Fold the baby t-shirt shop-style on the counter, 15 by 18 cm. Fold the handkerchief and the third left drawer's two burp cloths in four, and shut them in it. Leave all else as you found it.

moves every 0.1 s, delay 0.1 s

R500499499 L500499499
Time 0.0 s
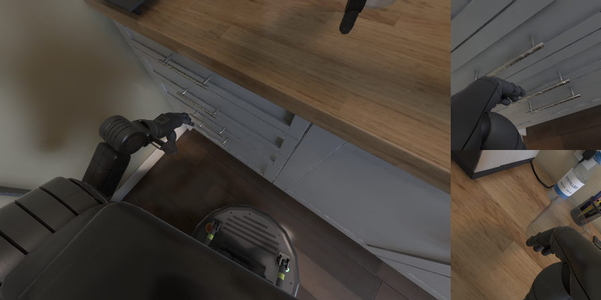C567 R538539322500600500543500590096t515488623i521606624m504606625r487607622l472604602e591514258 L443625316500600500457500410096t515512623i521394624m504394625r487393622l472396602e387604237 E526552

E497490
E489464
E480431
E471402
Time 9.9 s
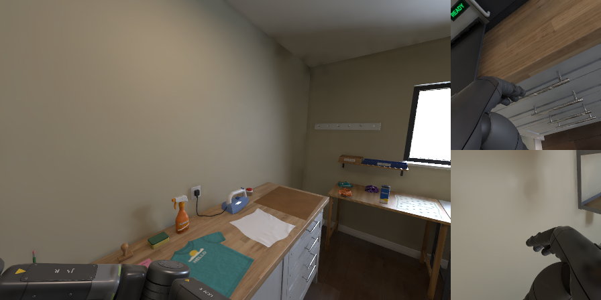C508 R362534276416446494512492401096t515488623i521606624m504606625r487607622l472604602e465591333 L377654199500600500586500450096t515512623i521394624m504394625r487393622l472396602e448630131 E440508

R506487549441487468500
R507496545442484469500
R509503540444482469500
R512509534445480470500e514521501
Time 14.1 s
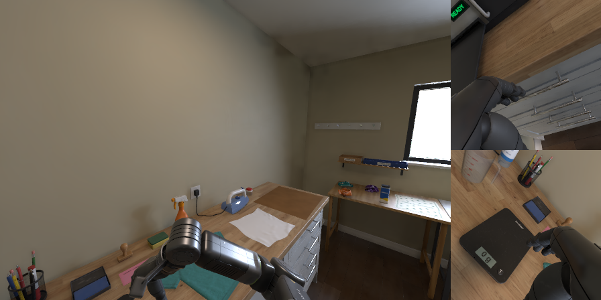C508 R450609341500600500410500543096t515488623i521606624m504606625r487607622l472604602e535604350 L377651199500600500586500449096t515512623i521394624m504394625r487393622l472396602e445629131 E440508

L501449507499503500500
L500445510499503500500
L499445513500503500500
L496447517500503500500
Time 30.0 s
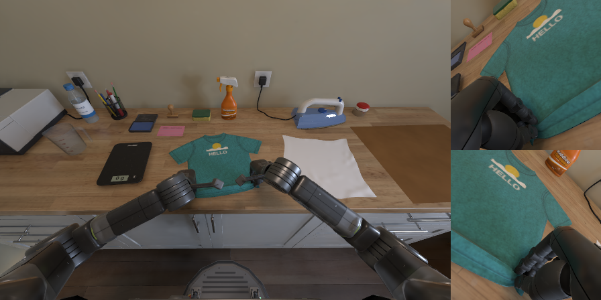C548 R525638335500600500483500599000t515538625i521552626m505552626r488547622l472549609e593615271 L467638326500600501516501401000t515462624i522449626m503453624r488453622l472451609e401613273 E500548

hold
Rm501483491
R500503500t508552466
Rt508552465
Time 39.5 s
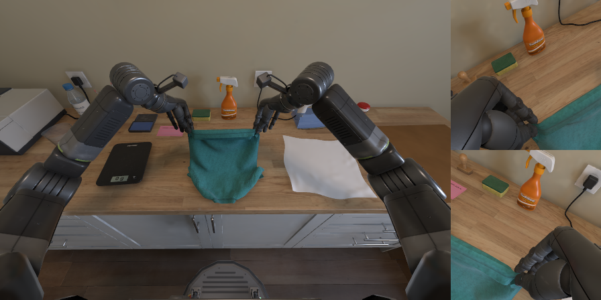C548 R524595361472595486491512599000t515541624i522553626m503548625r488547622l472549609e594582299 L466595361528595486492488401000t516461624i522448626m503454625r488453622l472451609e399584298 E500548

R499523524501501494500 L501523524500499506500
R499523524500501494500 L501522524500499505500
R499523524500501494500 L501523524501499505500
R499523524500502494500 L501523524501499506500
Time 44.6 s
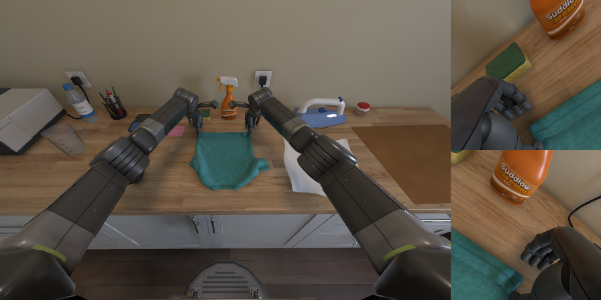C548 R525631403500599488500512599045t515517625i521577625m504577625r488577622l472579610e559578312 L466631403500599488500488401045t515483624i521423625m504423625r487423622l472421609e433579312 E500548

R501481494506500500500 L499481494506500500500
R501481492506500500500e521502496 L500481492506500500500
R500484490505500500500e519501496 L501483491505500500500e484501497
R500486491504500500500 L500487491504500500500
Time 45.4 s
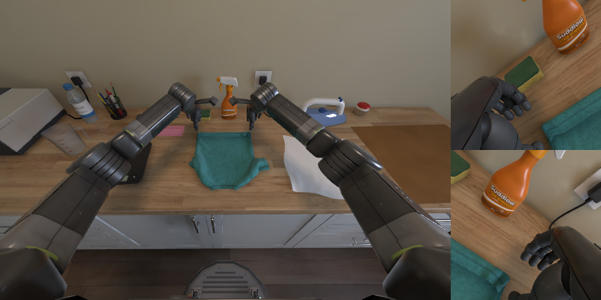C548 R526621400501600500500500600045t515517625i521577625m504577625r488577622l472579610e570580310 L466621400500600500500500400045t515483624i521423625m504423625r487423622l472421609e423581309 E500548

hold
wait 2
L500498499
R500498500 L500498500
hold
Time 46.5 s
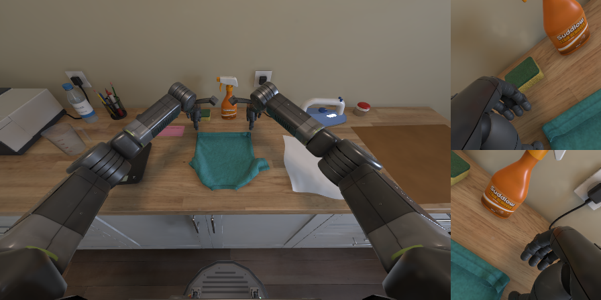C548 R525622400501600501499499600043t515518625i521576625m504575625r488576622l472578610e571581309 L466622400500600501499501400042t515482624i521425625m504425625r488424622l472422609e422582309 E500548

R495513489502498501500t500505499i500498500m500499500r500495500l500494500 L506513489502503500500t500495500i500502500m500501500r500505500l500505500
R495516489502498500500t502521494i500490498m501495498r500496500l500494500 L505516489502503500500t501480494i500510497m500505498r500504500l500504500
R495516490502497500500t500503500i500496500m500497500 L504516490503503500500t500499500i500503500m500503500r500502500
R498517492503497500500t501510498i500493499m500495499 L502517492503502499500t499500501
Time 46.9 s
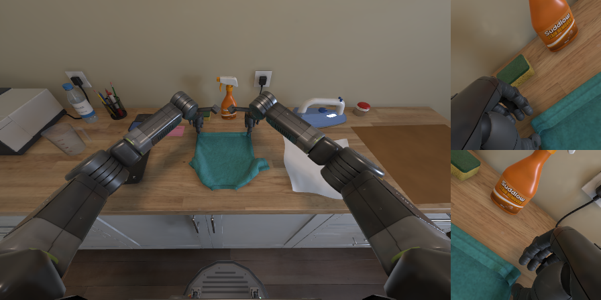C548 R523628396500600503497497600016t516535622i521565624m504567625r488567622l472568610e573586307 L468627396500600503496503400017t516466622i521436624m504433624r487433622l472432609e420587306 E500548

R499517493t502522490i499486495m500491497 L501517493502502499500t500500501i500500501m500500501
R499515495502498501500t499500500i500499500m500499500 L501515495502502500500t502477492i500512496m500506498
R500512496t498488504i500505502m500502502 L500512496502502500500t500497499i500503499m500502499
R501507498501499500500 L500506498t499508502i500497501m500500501
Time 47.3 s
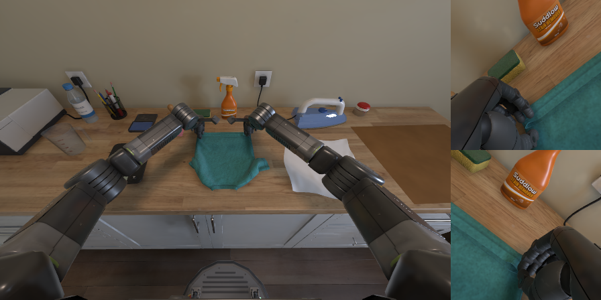C548 R523634394499600506494494600000t516546619i520557623m504560623r488565622l472567610e574589305 L469634394500600506493506400010t516463622i521439624m504436625r488435622l472433609e419591304 E500548

Rm500502501 Lm500497501
Li500496501
Lt500503501
hold
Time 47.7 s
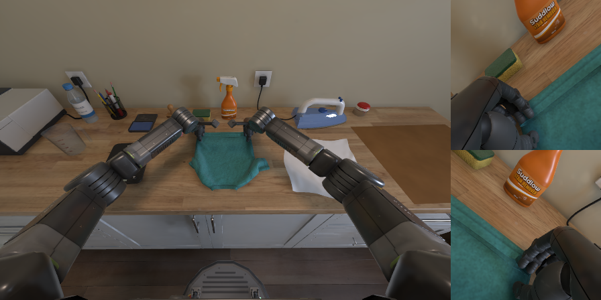C548 R523636394499600507493493600019t514530624i521564625m504564626r488565622l472567610e574590304 L469636394501600507492508401020t515471624i521436625m504435625r488435622l472433609e418592303 E500548

L500499499
R500499499 L500500499
R500500499
R500501499 L500501499
R500501499 L500501499
R500501499 L500501499
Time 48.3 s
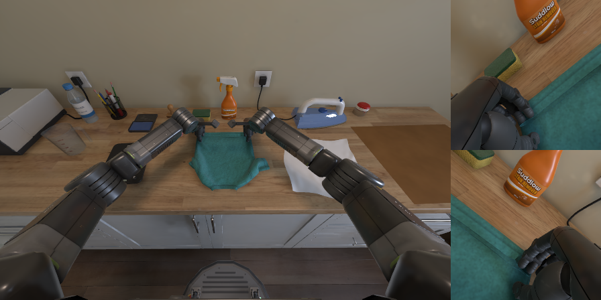C548 R523636394499600507493493600019t514530624i521564625m504564626r488565622l472567610e574591304 L469636394501600507492508401020t515471624i521436625m504435625r488435622l472433609e418592303 E500548

L500500499
R500501499 L500501499
L500501499
R500501499 L500501499
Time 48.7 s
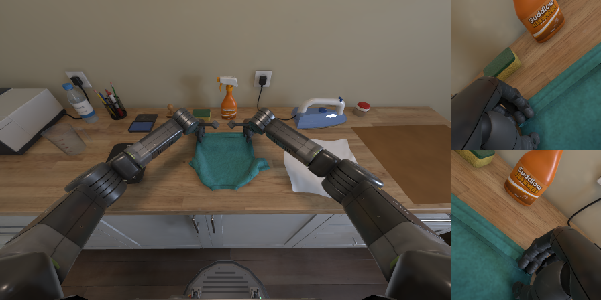C548 R523637394499600507493493600019t514530624i521564625m504564626r488565622l472567610e574591304 L469637394501600508492508401020t515471624i521436625m504435625r488435622l472433609e418592303 E500548

hold
L500500499
Rt501499500
Ri501501500 Lm500500501
hold
Rt501497500i501504500m500503500r500502500l501503500 Lt500503500i500496500m500497500r500497500l500497500
R499500500t501490500i500510500m500509499r500508500l501508500 L500500500t501510500i500489500m500489500r500491500l500492500
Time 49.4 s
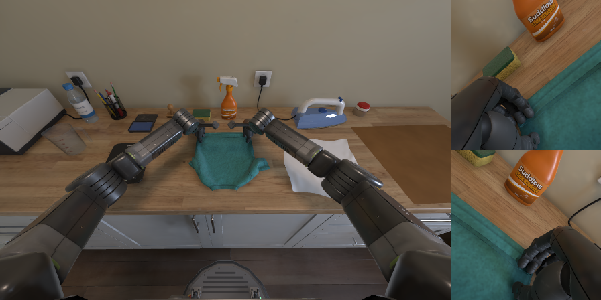C548 R523637394499600507493493600021t515529624i521565625m504565625r488566622l472567610e574591304 L469637394501600508492508401021t515471624i521435625m504436625r488434622l472432609e419593303 E500548

R499500501t501483500i500517500m500516499r500512500l500513500 L500500501499500500500t501517500i500482500m501482500r500488500l500487500
R500500501499500500500t500476499i499523499m500521499r500513500l500516499 L500500502t501524499i500477499m501476499r500486500l501487500
R500500501t500471498i499519499m500518500r500515500l500516499 L500500502t501529498i500480499m501474498r500484500l501486500
R500501501t500469496i500515500m500515501r500518500l500515497 Lt500531496i500485500m500480499r500482500l500486498
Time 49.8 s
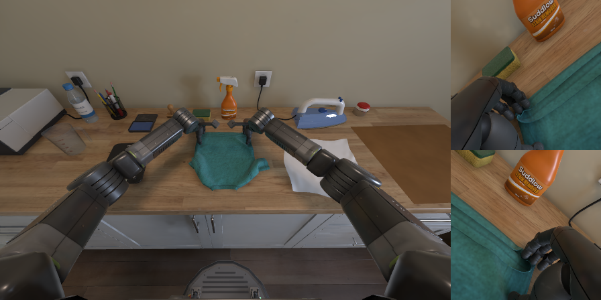C548 R523637395499600506493494600066t516507624i521588625m504586624r488581622l472586609e573590304 L469637396501600506492506400069t516494624i521411625m505410624r487418622l473415610e420592304 E500548

R500500501t500472495i500510501m500512501r500518500l500512496 L501501501499500500500t500528496i500491501m499490501r500484500l500488497
R500500502500500500500t500481496l500508497 L501500501t500518496m499499501l499491496
R500499502t500491498l500503499 L500499502t500508498
R500499501499500500500t499509503l500501500 L500499502t500495501
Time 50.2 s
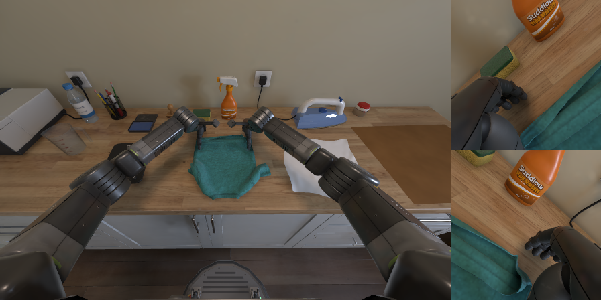C548 R522638396499600505493495600096t516478619i521598626m504598625r488599622l472598606e572590305 L469638396501600505492505400096t516521619i521402626m504401625r487402622l472402606e421591304 E500548

R500499501t499515505l500501500 L500499502500500500500t499486504l500499500
R500499502t499515504 L500499501t499485504
R500500502t500511503 L500500501499500500500t499486504
R500501502500500500500t500510502 L500501502t500489503
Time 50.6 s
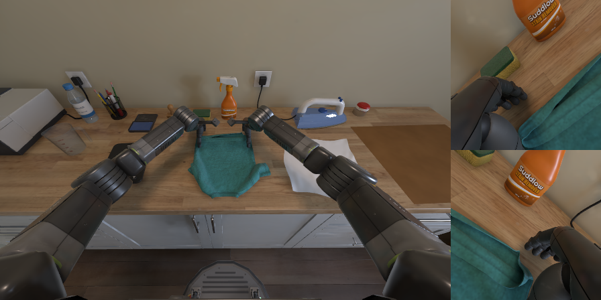C548 R522638397499600504493496600092t514492624i521598626m504598625r488599622l472599605e570589306 L469638397501600504492504400092t515509623i521402626m504401625r487402622l472401605e422591305 E500548

R500502502t501508502 L500501503t500491502
R500502502499500500500t501507501 L500502503t501492501
R500501502t501506501 L500502502500500500500
R501501502 L500501502
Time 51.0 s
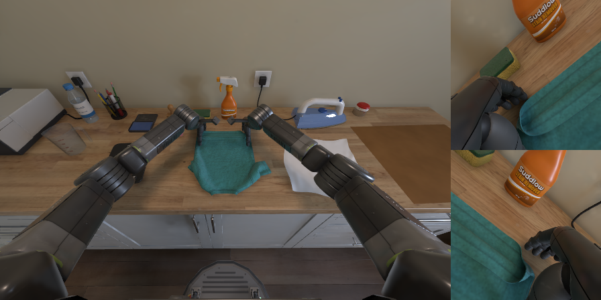C548 R522638398499600503493497600086t515497625i521598626m504598625r488599622l472599605e569588307 L469638399501600503492503400086t514503625i521402626m504401625r487402622l472401605e424590306 E500548

R500501502 Lt501496501
R500501502500500500500 L500501501500500501500t501497501
R500501502t501502501 L500501502t501498501
R500500502 L500501502500500500500t501499500
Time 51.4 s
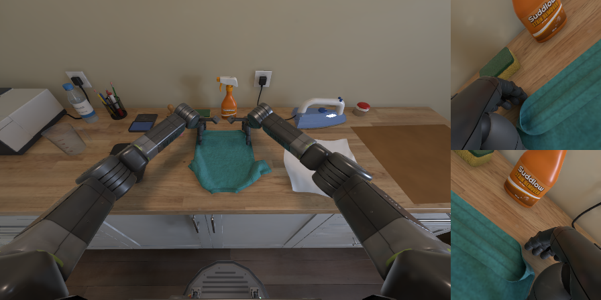C548 R522638399499600502493498600086t515497625i521598626m504598625r488599622l472599605e568588307 L469638399500600502492502400086t515502625i521402626m504401625r487402622l472401605e424589307 E500548

R501500502500500500500 L500501502500500500500
R500501502t501502500 L500501502
L500500501500500500500t500499500
R500500500 L500500500
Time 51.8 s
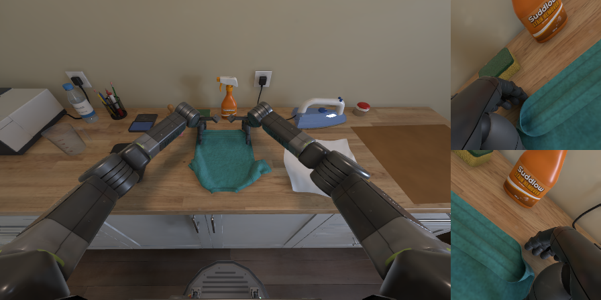C548 R522638400499600501493499600087t515496625i521598626m504598625r488599622l472599605e566587308 L469638400500600501492502400087t515503624i521402626m504401625r487402622l472401605e426588307 E500548

hold
Rt500502500 Lt500499500
Rt500501500
Lt500500501
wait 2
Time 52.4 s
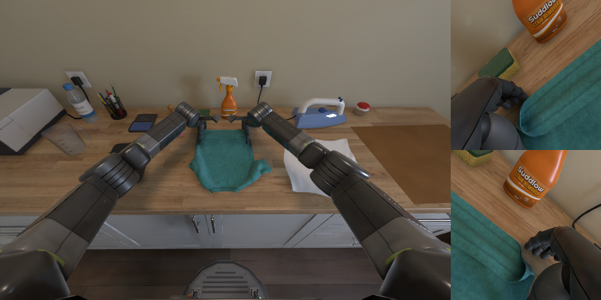C548 R522638400499600501493499600087t515496624i521598626m504598625r488599622l472599605e566587308 L469638401500600502492502400088t515504625i521402626m504401625r487402622l472401605e426588307 E500548

Rt499500500
Lt500500499
R500499500t500506500i500495500m500495500r500496499l500498501 L500500499t500498499i500505500m500506500r500504500l500504502
R500498499t500512500i500489500m500489500r500490499l500493503 L501499499t500492499i500510500m500512500r500510500l501509504
R499495499t500513500i500489500m500488500r500489500l500493503 L502496499t500489500i500511500m500513501r500511500l501510503
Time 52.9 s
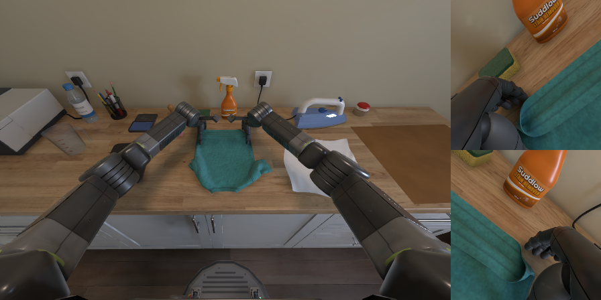C548 R522638400499600501493499600082t515498624i521595626m504595625r488596622l472598606e566587308 L469638400500600501492501400084t515503624i521405626m504405625r487404622l472404606e426588307 E500548

R498493499t500512500i500489500m500488500r500487500l501492503 L502493499t500488500i500511500m500512500r500511500l500511502
R497491499t500512500i500489500m500488500r500488500l501490501 L502491499501500500500t500488500i500511500m500512500r500511500l500511500
R497490498t500511500i500489500m500488500r500488500l500487501 L502490498t500489500i500511500m500512500r500511500l500512500
R497489498501499499500t500510500i500488500m500488500r500488500l500489500 L503489498501501500500t500489500i500511500m500512500r500512499l500512500
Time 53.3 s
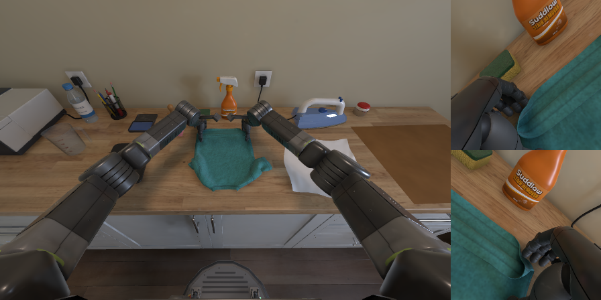C548 R521636400499600502493498600050t515514624i521580626m504579626r488580621l473585609e567586308 L470636400500600502492502400053t515489624i521420626m504421625r487419622l473419609e426588307 E500548

R498489499t500509500i500487500m500488500r500488500l500489500 L502489498501501500500t500490500i500513500m500512500r500513499l500512500
R498489498501499500500t500509500i500494500m500494500r500493500l500489500 L501489498t500490500i500508500m500505500r500511500l500505500
R499489497t500508500i500494500m500494500r500495500l500491500 L501489497501500500500t500490500i500507500m500505500r500505500l500504500
R500490495501499500500t501517495i500489497m500494498r500492500l500490500 L501490495502501500500t501492498i500507498m500504499r500506500l500506500
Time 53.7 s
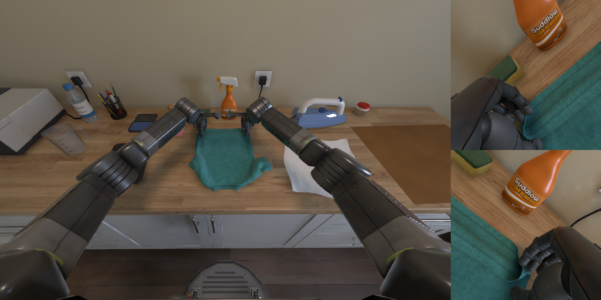C548 R520632400500600503492497600027t515526624i521568626m504567626r488568622l473570609e567585308 L471632400500600503491503400029t515476625i521433626m504433625r487434622l473431609e425587307 E500548

R501491494502499500500t499500500i500497500m500498500r500498500l500498500 L501491493t503473491i499518495m500511497r500507500l500508500
R500493492t500505499i500496499m500498499 L500493491501501500500t500499500i500499500m500501500r500501500l501500500
R500495490501499500500t501515495i500492497m500495498 L500494491501501500500t500491498i500503499m500502499r500497500l500497500
R500497489t500497501i500502500m500501500 L500497490t498512504i501491502m500495501r500496500
